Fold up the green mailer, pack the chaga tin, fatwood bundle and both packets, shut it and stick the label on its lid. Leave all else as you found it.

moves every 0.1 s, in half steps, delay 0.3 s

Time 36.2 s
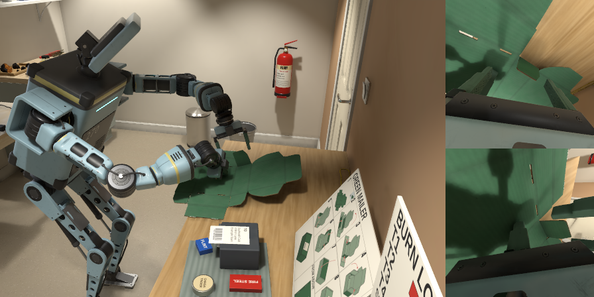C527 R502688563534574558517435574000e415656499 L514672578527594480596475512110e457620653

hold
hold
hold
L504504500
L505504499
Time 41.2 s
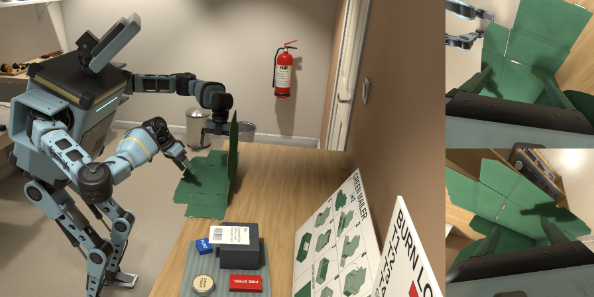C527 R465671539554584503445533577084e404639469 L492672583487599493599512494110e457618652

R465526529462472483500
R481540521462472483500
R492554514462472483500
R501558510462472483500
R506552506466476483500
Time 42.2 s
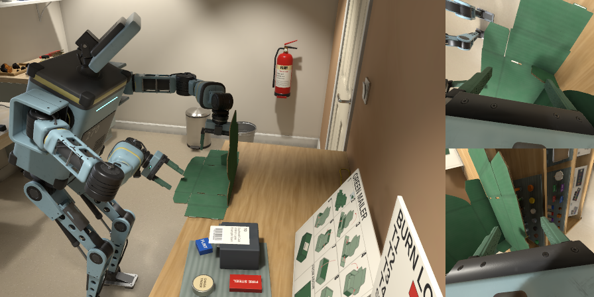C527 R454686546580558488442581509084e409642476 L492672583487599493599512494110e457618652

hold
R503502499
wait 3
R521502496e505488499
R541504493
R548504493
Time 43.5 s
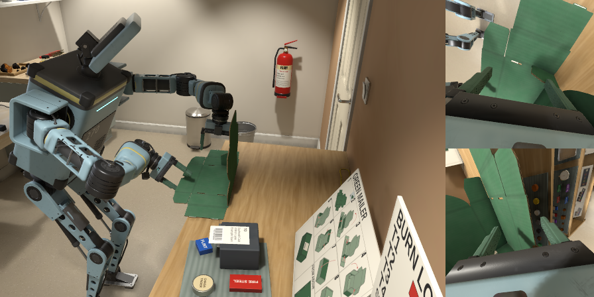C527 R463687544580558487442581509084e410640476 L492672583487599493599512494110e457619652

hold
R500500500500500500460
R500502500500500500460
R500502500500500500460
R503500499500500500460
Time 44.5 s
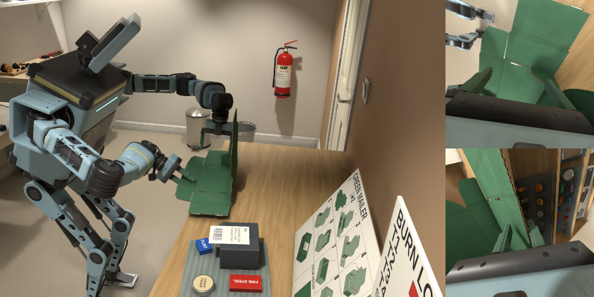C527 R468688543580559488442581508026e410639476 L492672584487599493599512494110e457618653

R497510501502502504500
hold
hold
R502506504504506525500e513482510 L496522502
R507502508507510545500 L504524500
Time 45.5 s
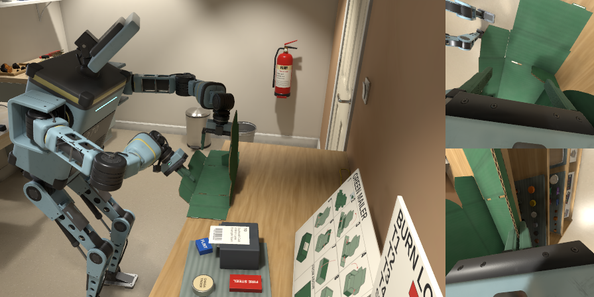C527 R470685544565575486426566513003e413634479 L493672583486599493599513493109e457619650

R519500506511514545500 L514526496
R519500506512514544500 L515526497
R520500505512514544500e522490542 L514526499502500508494
R520500502514510545500 L510522499503500511500
R517500498512506544500 L507520499503500515500
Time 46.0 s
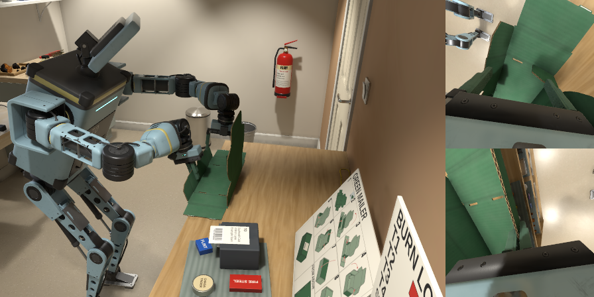C527 R474684546525596490407527525003e420630487 L498672582486599493599513493109e457618645

R518500496513504542500
R515500497512504539500
R512500500507504525500 L496522502
R509500500501504505500
R504502500497504485500
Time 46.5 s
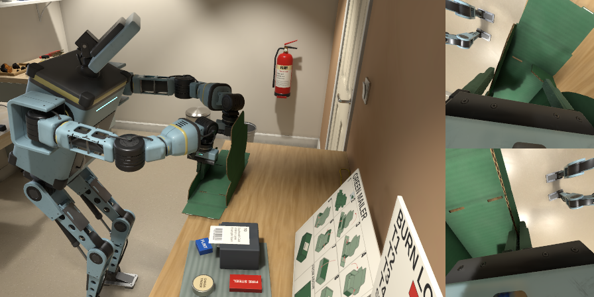C527 R477684547483599501406483530003e425629501 L501671581484598493599516494102e457618641

R499502502492504470500
R496502502492504466500 L495526501502500501500
R496502502492504470500 L495528501501500494500
R499502502496504484500 L495530501500502491500
R503502499499504495500 L495530501500500491500
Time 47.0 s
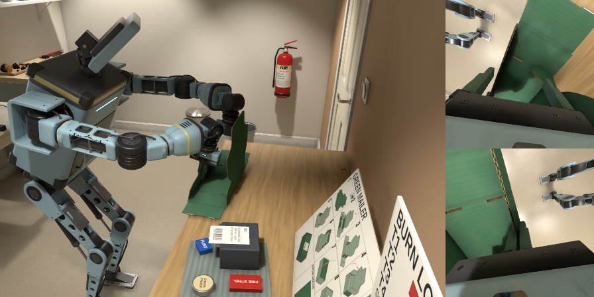C527 R477684547483599500406484530003e425629501 L501671581484598493599516494102e457618641

L495526501501500498500
R504500500500504500517
hold
hold
hold
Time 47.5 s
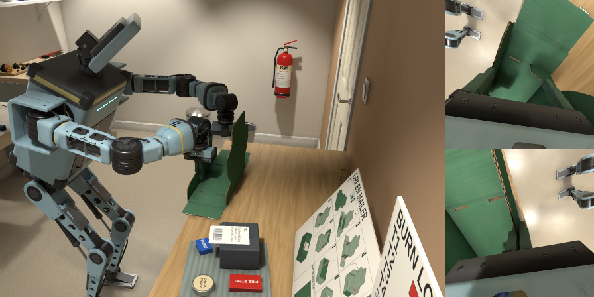C527 R476684547499600496405500530003e423630495 L501673581495600493600505494102e457619647

R501498498
R503472499e503478499
R502446501
R503432502
R502438497502504501480
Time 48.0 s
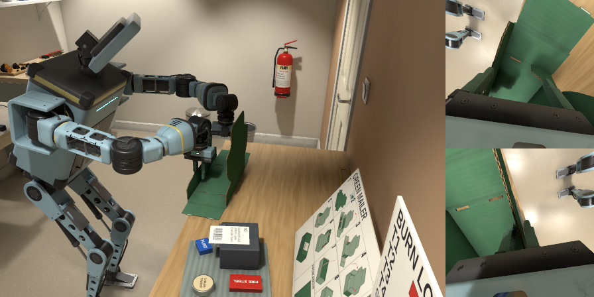C527 R477683547498600496405500532020e423630495 L501673581494600493600505494104e457619647

R503462467511522501500
R503488435521542503500
R503500419527550501500
R503500419527550501500e451516421
R504500420527550501500e449512427
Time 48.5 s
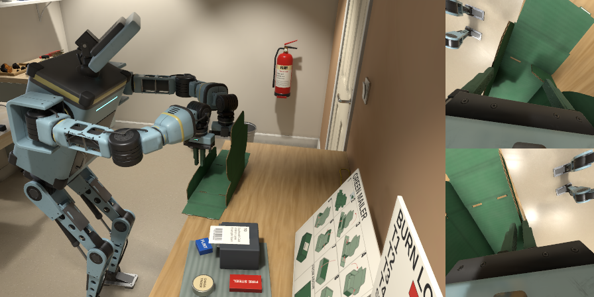C527 R477668545498600500408498538006e423622492 L501673581494600493600505493104e457618647

R506500421527550501500
R505500418527550501500
R507500419527550501500
R518502420526552503500
R529506425526552503500
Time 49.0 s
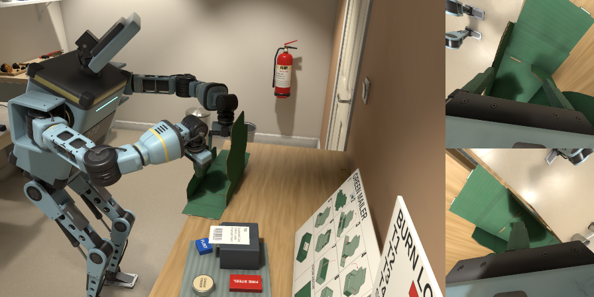C527 R477668522504597525436483575000e410627471 L501673581494600493600505493104e457619647

R549516438525550500500
R567522451525550500500
R580526469527550501500e519514520
R586528482527550501500e527514529
R589528489525552500500e532516537
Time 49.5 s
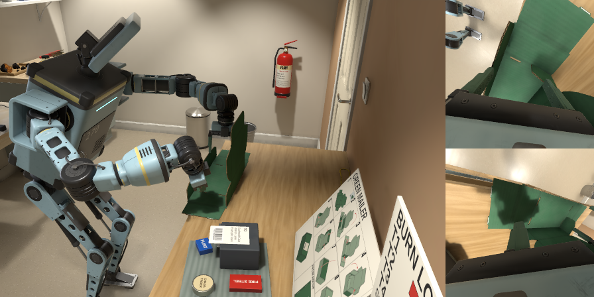C527 R483669502520588543478461589000e399632462 L501673581494600493600505493104e457619647

R586528491523548499500e533516539
R553518496514530499500
R518510501
R506502501
R503502502
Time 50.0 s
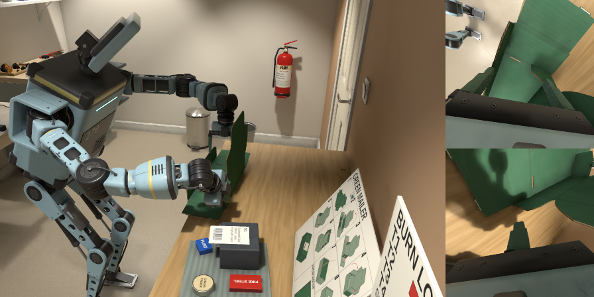C527 R506676496541577549520440577000e406636471 L501673581494600493600505493104e457619647

R502506504
R504524518
R506542533
R512536548
R513522554
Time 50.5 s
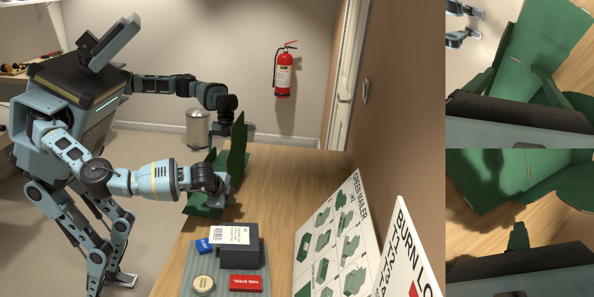C527 R508677496544576549523438575000e407637472 L501673581494600493600505494104e457619647

R497510537495502497500
R479506513491506495500
R470504504487510490500
R466504511482512487500
R466504520478514485500e463492460
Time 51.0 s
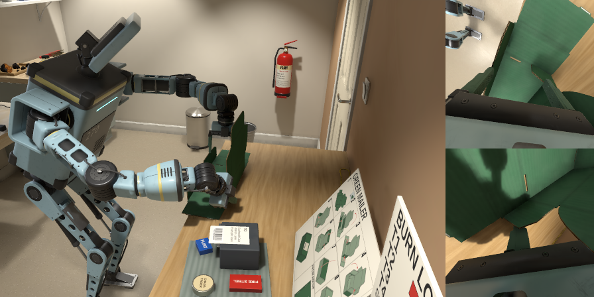C527 R509684507545576547523439576000e408641474 L501673581494600493600505494104e457619647

R465504529476512486500
R469504538473506494500
R480502544470502504500
R489502547469500510500
R498502547468500512500
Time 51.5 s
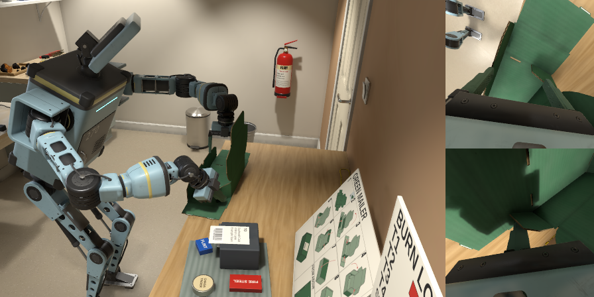C527 R499684511558577527525451584000e398641464 L501673581494600493600505493104e457619647

R506502542469500510500
R509504544474500508500
R515508543485500505500 L500526500500500500500
R523506536
R526502527
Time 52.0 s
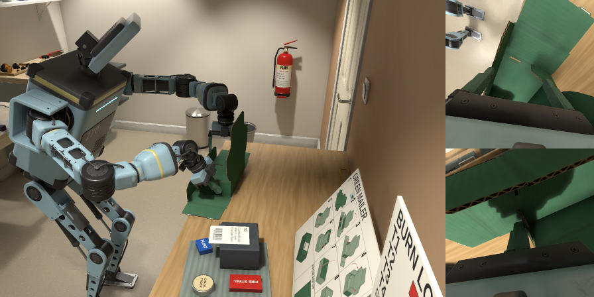C527 R496684522554584502528479594000e408638472 L501673581494600493600505493104e457619647

R529500521
R531500518e517490526
R526500510
R498502496
R468498487501498503500
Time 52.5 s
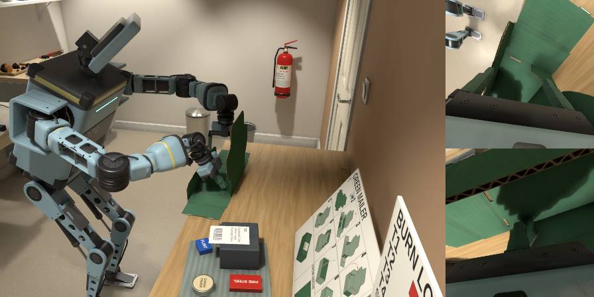C527 R502684531551586497529486595000e416637483 L500673581494600493600505493104e457619647

R453468485506498510500
R448436491508496518500
R438428492508496523500
R425440487509496524500e479464460
R414468477509496524500
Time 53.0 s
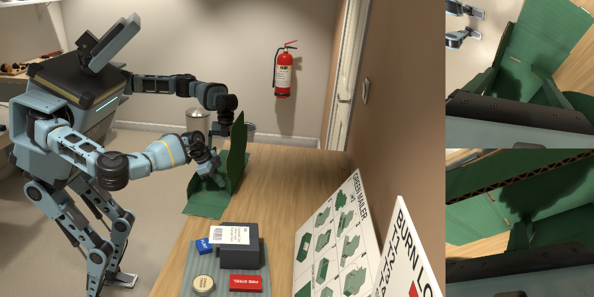C527 R498681531549587499528485595000e414635480 L500673581494600493600505493104e457619647

R405492469508496526500
R401510467510496527500
R408514471509496524500
R444510482505498515500
hold
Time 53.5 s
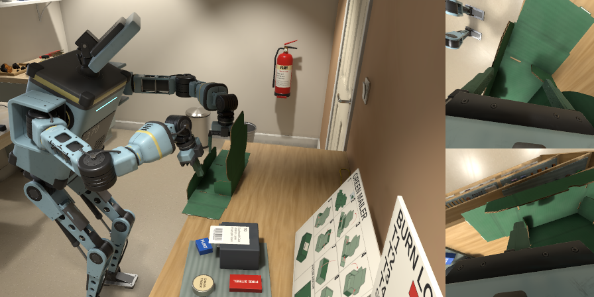C527 R476668526530595508528484595000e406629468 L500673581494600493600505493104e457619647

hold
R503502499
hold
hold
hold
